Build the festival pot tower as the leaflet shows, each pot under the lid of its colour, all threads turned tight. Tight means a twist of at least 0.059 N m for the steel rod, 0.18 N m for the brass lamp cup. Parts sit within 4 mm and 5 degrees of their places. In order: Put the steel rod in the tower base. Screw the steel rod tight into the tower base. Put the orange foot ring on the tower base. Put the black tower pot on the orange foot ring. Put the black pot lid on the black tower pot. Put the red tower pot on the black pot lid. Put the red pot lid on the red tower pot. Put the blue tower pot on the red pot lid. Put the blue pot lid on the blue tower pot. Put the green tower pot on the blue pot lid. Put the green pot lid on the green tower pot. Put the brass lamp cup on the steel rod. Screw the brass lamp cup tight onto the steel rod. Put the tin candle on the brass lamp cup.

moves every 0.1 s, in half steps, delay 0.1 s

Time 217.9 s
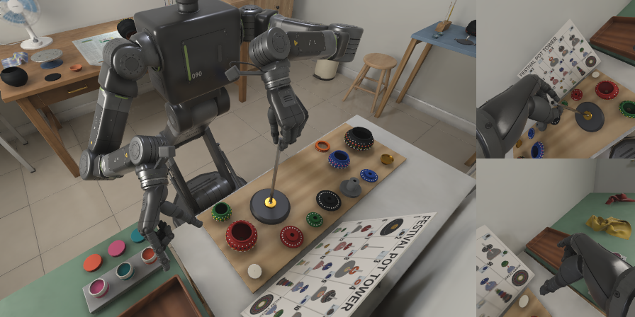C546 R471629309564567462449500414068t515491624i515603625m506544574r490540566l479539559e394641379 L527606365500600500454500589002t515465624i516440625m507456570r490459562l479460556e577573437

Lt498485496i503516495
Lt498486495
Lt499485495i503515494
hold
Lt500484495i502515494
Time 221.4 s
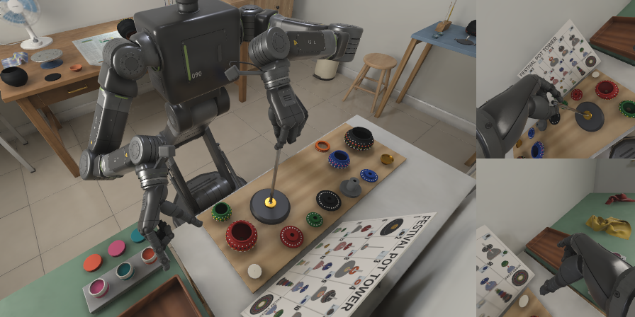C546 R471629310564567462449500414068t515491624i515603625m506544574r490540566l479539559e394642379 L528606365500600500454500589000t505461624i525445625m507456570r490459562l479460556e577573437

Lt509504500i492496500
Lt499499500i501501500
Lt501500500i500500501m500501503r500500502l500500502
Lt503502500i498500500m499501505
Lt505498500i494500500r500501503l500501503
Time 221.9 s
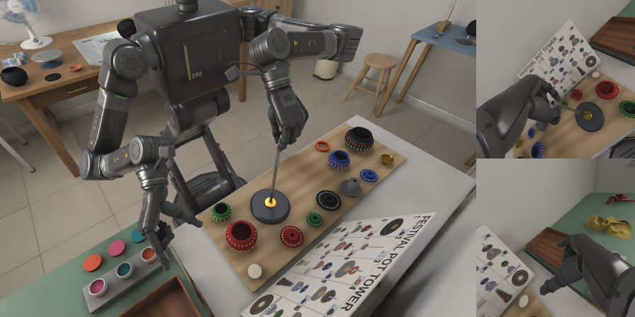C546 R471629309564567462449500414068t515491624i515603625m506544574r490540566l479539559e394641379 L527606365500600500454500589002t510465625i521440626m507456570r490459563l479460557e577573437

Lt503494500i497505500
Lt501495500i499505500r500501502
Li500506500
Lt501496498i501505498m500500499
Lt501490496i501510496m500500497r500499498l500499498
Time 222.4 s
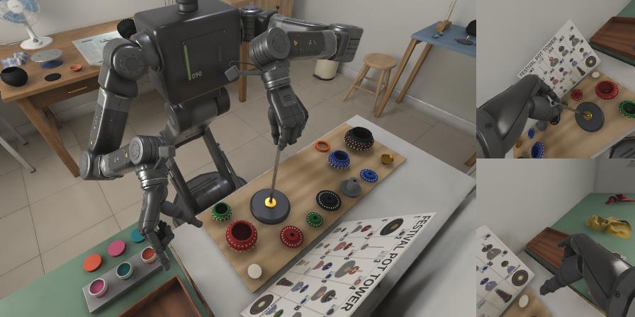C546 R471629309564567462449500414068t515491624i515603625m506544574r490540566l479539559e394641379 L527606365500600500454500589000t515463625i516442627m506457575r490460566l479461560e577573437

Lt502485495i503514494r500500497l501500497
Li502513495m500500497l501500497
Lm500500497r500500497l501500497
Lt501490497i501509497m500500497r500500497
Lt501494498i501506498m500500497r500500497l500500498
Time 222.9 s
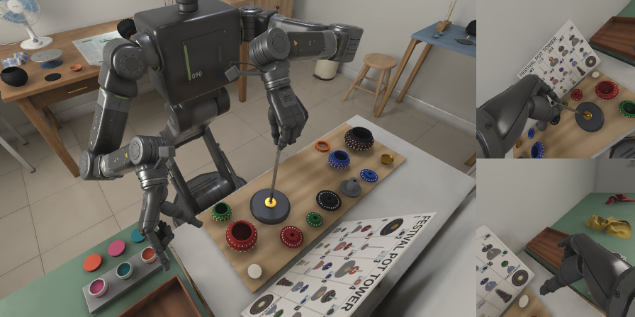C546 R471629309564567462449500414068t515491624i515603625m506544574r490540566l479539559e394641379 L527606365500600500454500589000t515462624i516443625m506456571r490460563l479461557e577573437

Li501505498m500500497r500500497l500500498
Lm500500497l500499498
Lr499499499
Ll500499499
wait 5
Lt501490497i501510497m500500501r500500501l500500501
Lt500502500i500498500m500500502r500500502
Lt500505500i501495500m500500503r500500503l500501502
Li500495500m500500503l501501502
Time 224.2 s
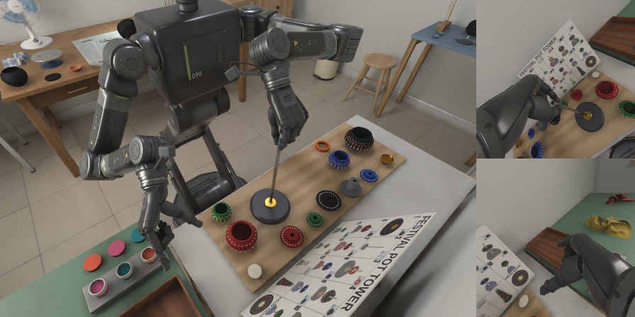C546 R471629309564567462449500414068t515491624i515603625m506544574r490540566l479539559e394641379 L527606365500600500454500589000t515463624i516442626m506456567r490459560l478459554e577573437

Lt501503500i499497500m500500503r500500503l501500502
Lt502501500
Lm500500502l500500502
Lt501496499i500504499r500500501
Lt500489498i501511498
Lt500483496i502517496m500500501r500500501
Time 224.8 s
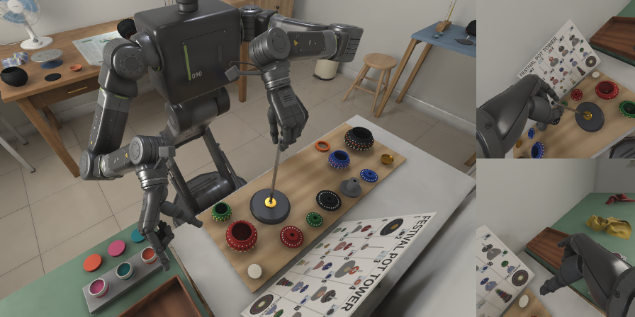C546 R471629309564567462449500414068t515491624i515603625m506544574r490540566l479539559e394641379 L527606365500600500454500589002t517465624i516439625m506456572r490460564l478460557e577573437

Lt497485496i502515496
Li502514495
Li503514495r500500501
Lt499485495m500500501l501500501
Li503514495
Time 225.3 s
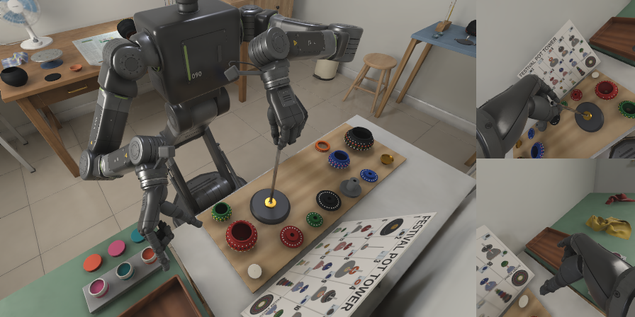C546 R471629309564567462449500414068t515491624i515603625m506544574r490540566l479539559e394641379 L527606365500600500454500589000t515461624i516443625m506456572r490460565l478460558e577573436

Lt500484496i502514495
Li502514495
hold
Lt502484496
Lt495501500i504494502
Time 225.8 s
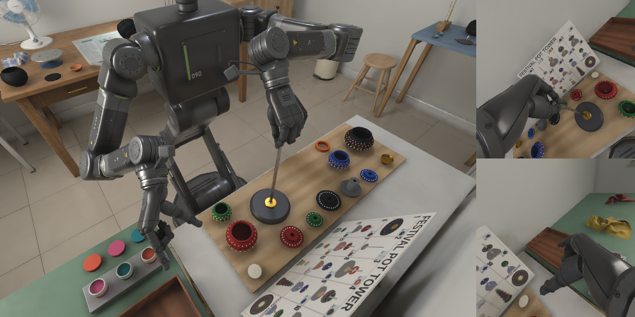C546 R471629310564567462449500414068t515491624i515603625m506544574r490540566l479539559e394642379 L527606365500600500454500589000t512457624i520453623m506456573r490460566l479460559e577573437

Lt493503500i506491503
Lt492504500i507491503
Lt496503499i503493501
Lt503505500i497494500
Lt509506500i491494500
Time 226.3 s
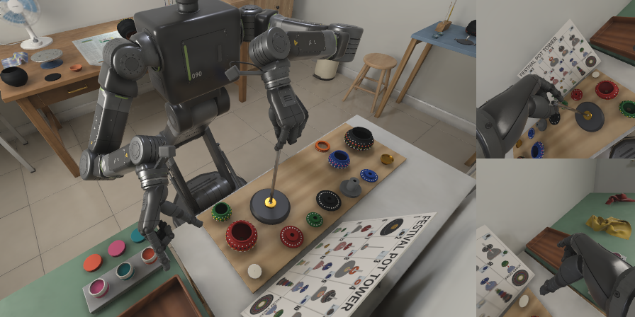C546 R471629309564567462449500414068t515491624i515603625m506544574r490540566l479539559e394642379 L528606365500600500454500589000t504461624i527444626m506456573r490460566l479460559e577573437

Lt512505500i490495500
Lt509500500i493500500
Lt505493498i498508498
Lt501485496i501515496
Lt500484496i502516496
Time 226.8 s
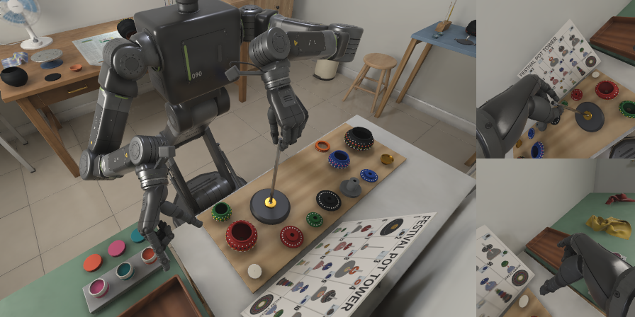C546 R471629309564567462449500414068t515491624i515603625m506544574r490540566l479539559e394641379 L527606365500600500454500589001t517464624i516440625m506456573r490460566l479460559e577573437

Lt497486496i502514496
hold
Lt498486495i503514494
Lt498485495i503515494
Lt499484495i504515495
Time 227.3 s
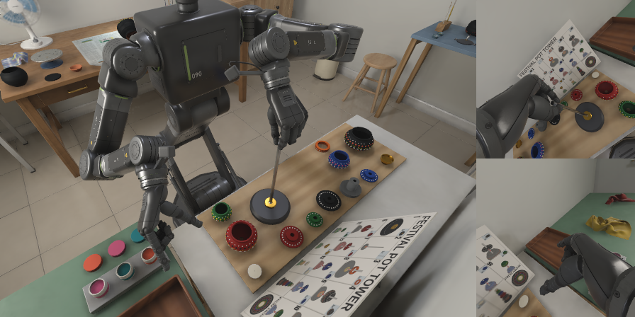C546 R471629309564567462449500414068t515491624i515603625m506544574r490540566l479539559e394641379 L527606365500600500454500589000t515461624i516443625m506456573r490460566l479460559e577573436

Li503514495
Lt501484496
hold
hold
Lt493502500i504492503
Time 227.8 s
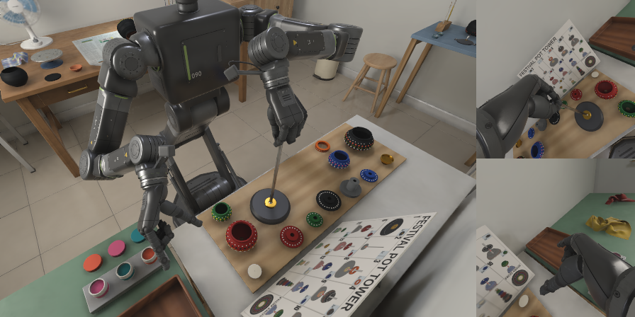C546 R471629310564567462449500414068t515491624i515603625m506544574r490540566l479539559e394641379 L527606365500600500454500589000t512457624i521453623m506456573r490460566l479460559e577573437

Lt492504500i507491503
Lt493504500i506491502
Lt499504500i500493501
Lt506506500i493493500
Lt511506500i489495500
